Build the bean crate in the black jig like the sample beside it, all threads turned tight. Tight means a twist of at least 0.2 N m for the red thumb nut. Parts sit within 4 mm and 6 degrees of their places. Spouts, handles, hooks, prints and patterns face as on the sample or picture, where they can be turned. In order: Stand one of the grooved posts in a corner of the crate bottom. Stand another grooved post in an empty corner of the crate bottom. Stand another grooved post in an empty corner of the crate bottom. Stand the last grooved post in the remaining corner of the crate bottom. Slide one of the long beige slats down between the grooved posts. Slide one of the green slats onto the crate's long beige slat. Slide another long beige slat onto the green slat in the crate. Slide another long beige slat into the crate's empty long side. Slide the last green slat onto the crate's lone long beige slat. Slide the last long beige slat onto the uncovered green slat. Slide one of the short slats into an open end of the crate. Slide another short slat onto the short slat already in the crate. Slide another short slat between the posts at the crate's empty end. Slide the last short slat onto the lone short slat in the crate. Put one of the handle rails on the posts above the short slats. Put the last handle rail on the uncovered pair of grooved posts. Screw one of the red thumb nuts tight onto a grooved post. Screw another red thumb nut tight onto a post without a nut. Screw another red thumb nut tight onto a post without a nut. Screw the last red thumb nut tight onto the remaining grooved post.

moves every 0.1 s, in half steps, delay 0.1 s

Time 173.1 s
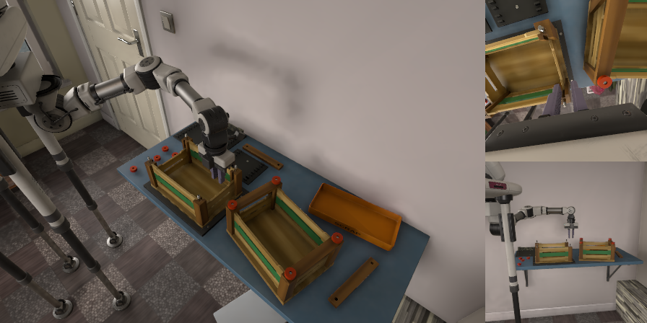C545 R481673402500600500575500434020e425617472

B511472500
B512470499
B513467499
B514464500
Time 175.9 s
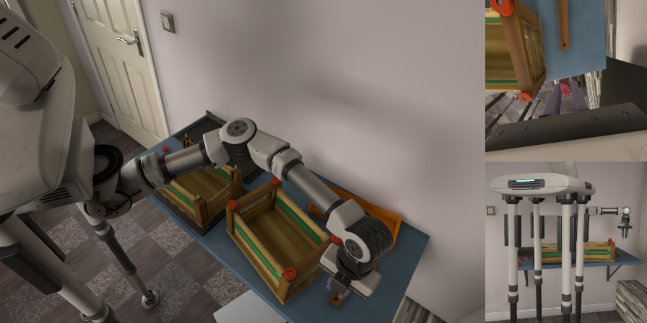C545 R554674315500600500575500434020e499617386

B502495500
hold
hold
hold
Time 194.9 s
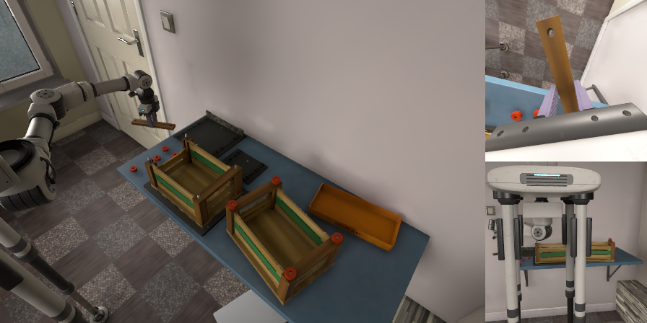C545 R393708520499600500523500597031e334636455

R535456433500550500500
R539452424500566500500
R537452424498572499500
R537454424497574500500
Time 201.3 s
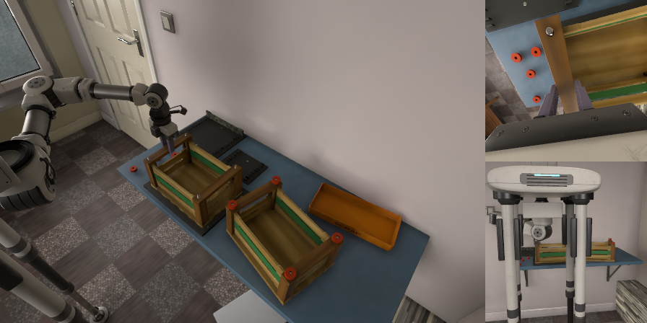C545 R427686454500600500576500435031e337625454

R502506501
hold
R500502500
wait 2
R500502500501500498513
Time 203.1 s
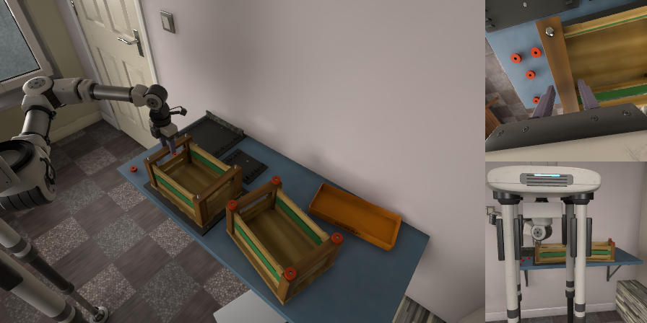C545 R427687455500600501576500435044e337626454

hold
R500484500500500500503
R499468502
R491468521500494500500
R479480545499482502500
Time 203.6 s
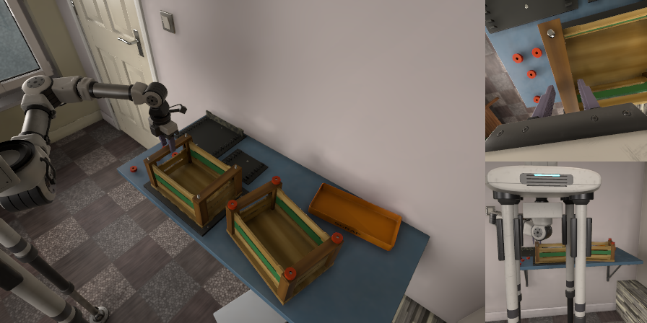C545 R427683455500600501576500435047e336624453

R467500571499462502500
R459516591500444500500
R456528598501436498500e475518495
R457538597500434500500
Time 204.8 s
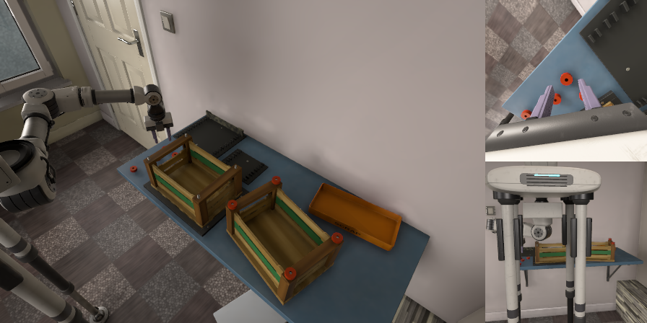C545 R410710492500600500595500532047e330637453

hold
hold
R501510498
R501522496
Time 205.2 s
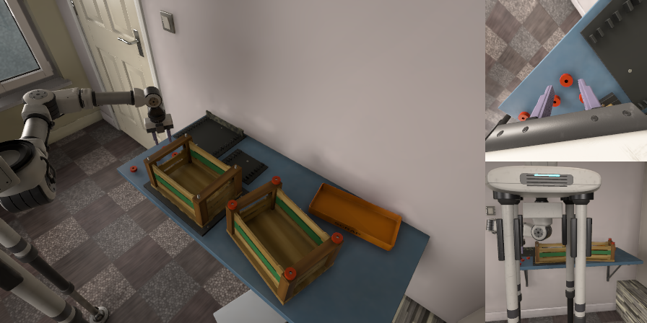C545 R410711492499600501595500532047e331637453

R501538496
R501546498
R501542498
R501528498
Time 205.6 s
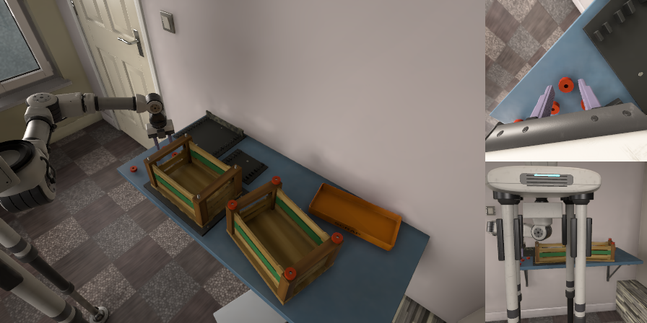C545 R410719491499600500595500532047e331641454

R500512500
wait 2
R500500500500500500460
R500500500500500500460
R500500500500500500460
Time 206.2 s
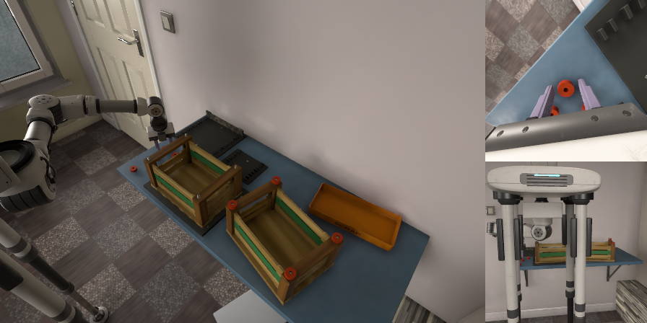C545 R410721491500600501595500532047e331642454

hold
R500500500500500500469
hold
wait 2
R500484500
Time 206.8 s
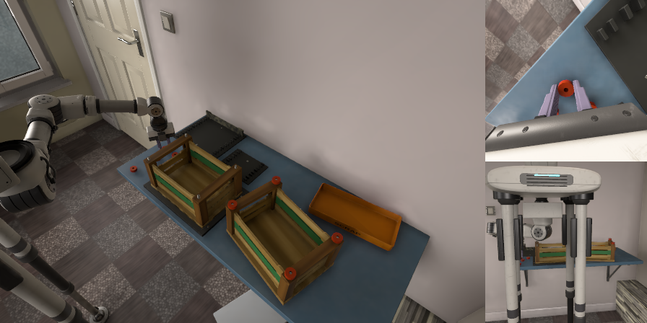C545 R410721491500600501595500532028e331642454

R500466500500498500500
R503436497500490500500
R508414494500478500500
R516400490500464500500e504456498
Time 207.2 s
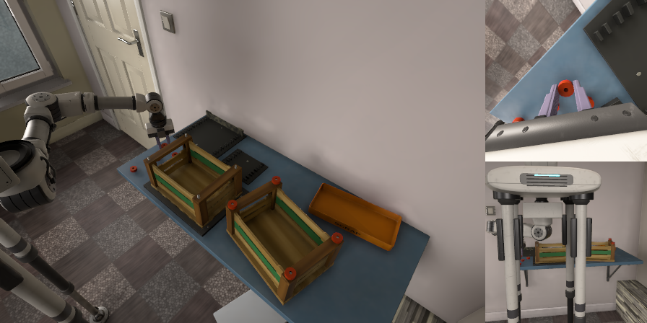C545 R411712491500600501593500537028e331635453

R525398485500450500500e511454499
R542402475500444500500e527448502
R554410466500444500500
R565424458498444499500
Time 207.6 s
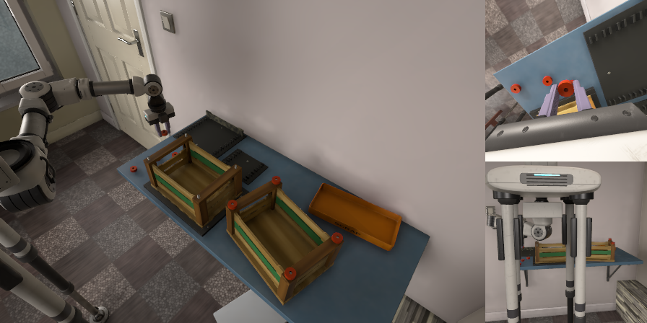C545 R417691487499600501574500567028e335625453

R573434452498444499500
R579442448499444502500
R579450451499448502500
R565468458500462500500
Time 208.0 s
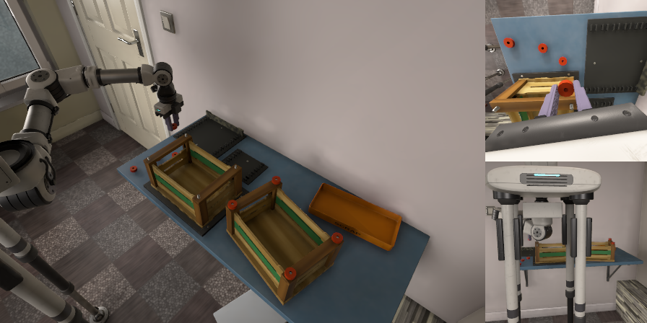C545 R433677477499600500542500591028e349616454

R548486470501480498500
R528502482498492499500
R512512492
R504512498
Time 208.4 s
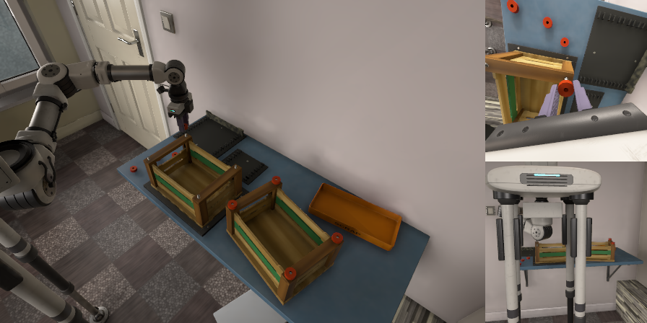C545 R442675471499600500528501596028e354615454

hold
hold
hold
R499502502
R499506502
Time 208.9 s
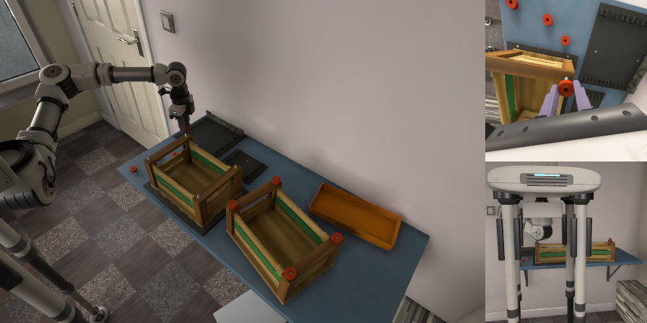C545 R442676471499600500529501596028e354615454

R497510503
R499512502
R499512502
R500512500
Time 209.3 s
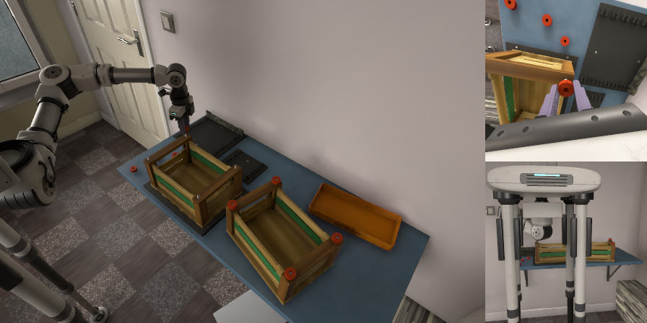C545 R442678471499600500529501596028e354616455

R500512500
R500512500
R500512500
R500512500
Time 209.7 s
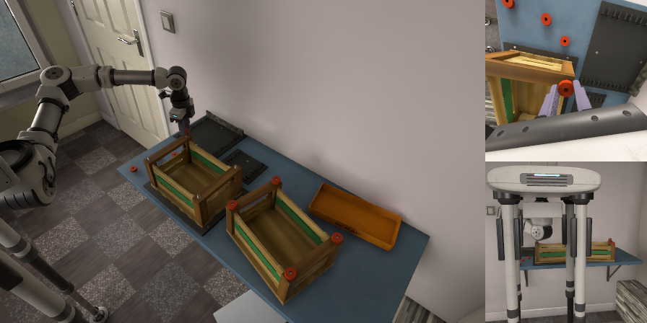C545 R442680471499600500529501596028e354617455

R500512500
R500512500
R500508500500528500500
R500504500501570498500
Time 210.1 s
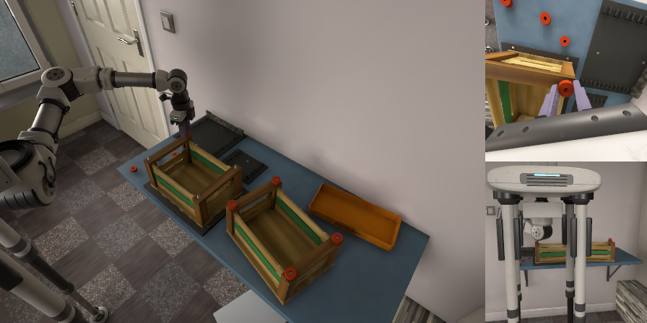C545 R442683471499600500530501595028e354619455

R500502500501600498500
R500502500500608500500
R500502500502610501500
R500502500500610500500e501524506
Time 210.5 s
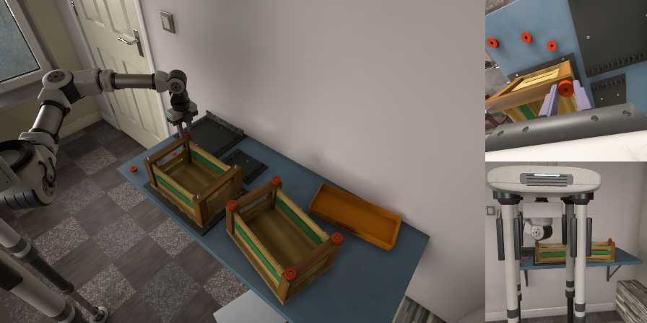C545 R442683471499600500584500554027e353622456

R500502500500610500500
R500502500500610500500
R500502500500610500500
R500502500500610500500
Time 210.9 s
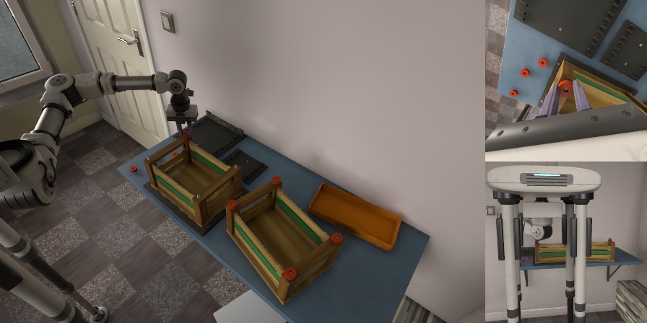C545 R442683472500600501597500477027e353626457

R500502500500610500500
R500502500500610500500
R500502500501610498500
R500502500501610498500
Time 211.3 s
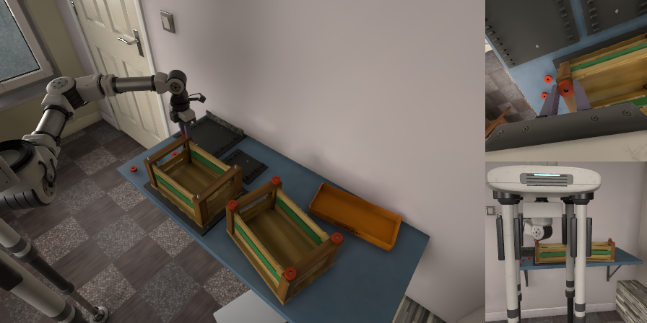C545 R442683471500600500552500414027e353629457

R500502500500610500500
R500502500500610500500
R500502500500610500500
R500502500500608500500
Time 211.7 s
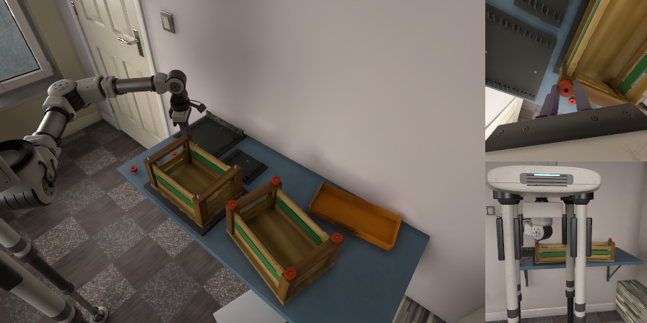C545 R442683471501600500475500403027e353631458

R500502500500608500500e499518502
R500502500500610500500
R500502500500610500500
R500504500500610500500
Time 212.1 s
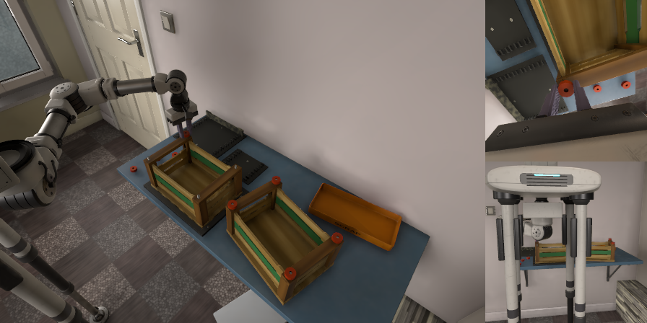C545 R442683471500600499414500450027e353634458

R500504500500610500500
R500504500500610500500
R500504500500610500500
R500504500500610500500
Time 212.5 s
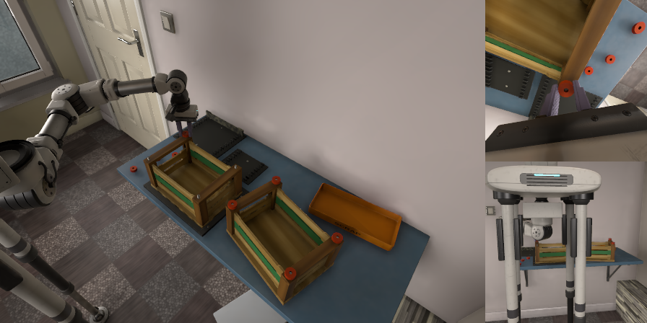C545 R442683471499600499404500526027e354635458

R500504500500610500500
R500504500500610500500
R500504500500582500500
R500504500500540500500
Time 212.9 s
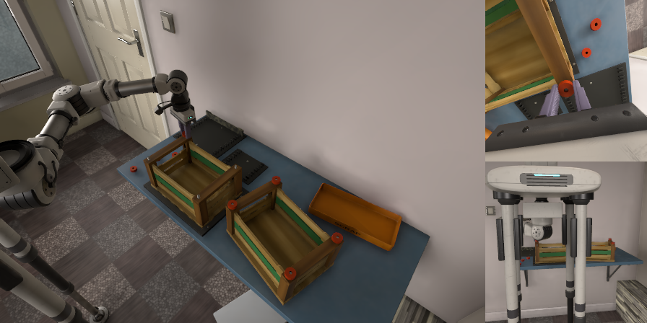C545 R442683471499600500450500587027e354636458

hold
hold
R500500500500500500500
hold
hold
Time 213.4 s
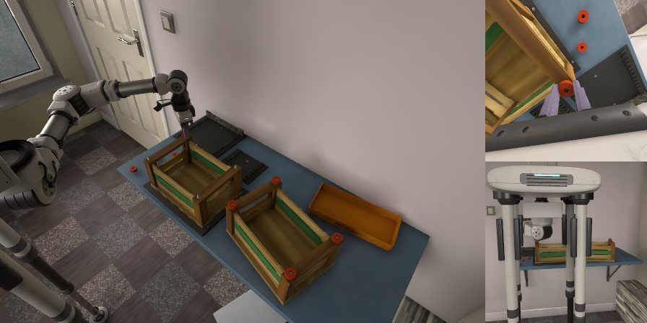C545 R442683471499600500459500591027e354636458

hold
hold
R500500500500500500511
hold
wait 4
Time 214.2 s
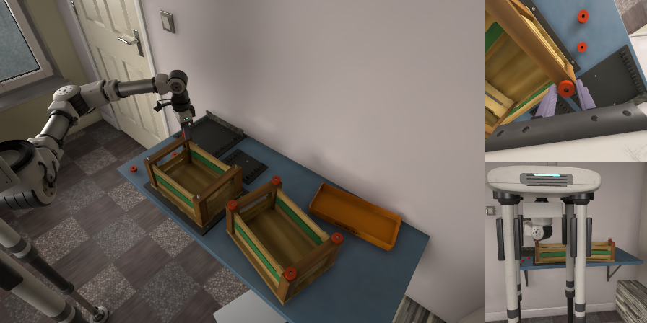C545 R442683471499600500459500591038e354636458

R500500500500476500500
R503500500500432500500
R503500500500398500500
R500500500500384500500
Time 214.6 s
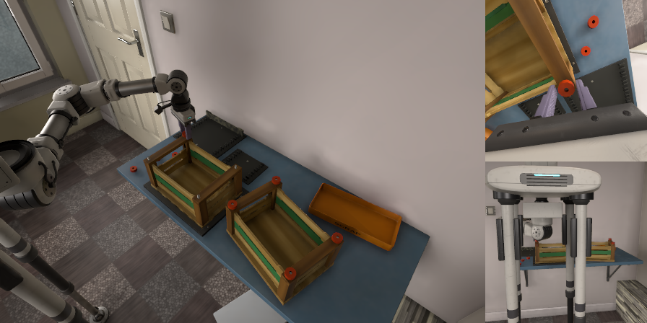C545 R442683471499600499425500567038e354635458

R499500502500382500500
R500498500500382500500
R501498498500380500500
R500500500500380500500e496496499
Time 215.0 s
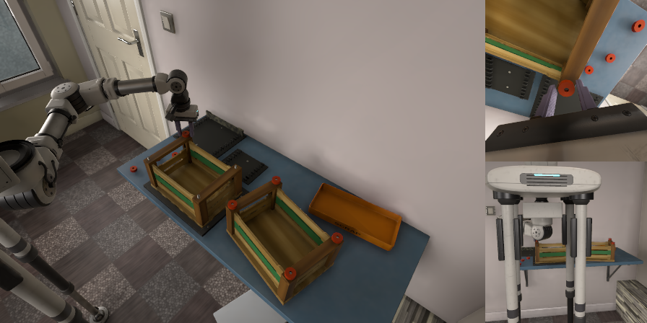C545 R442683471500600499401500487038e354632458

R500500500501382498500
R500500500501382498500
R500500500500382500500
R500500500498382499500
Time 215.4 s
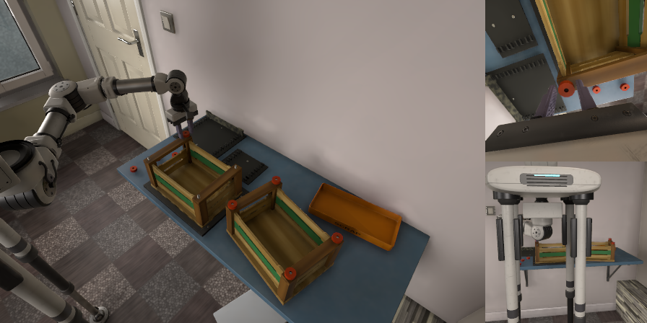C545 R442683471501600500445500417038e353631458

R502500501498382499500
R500500500500382500500
R500500500500382500500
R500500500500382500500e498492499
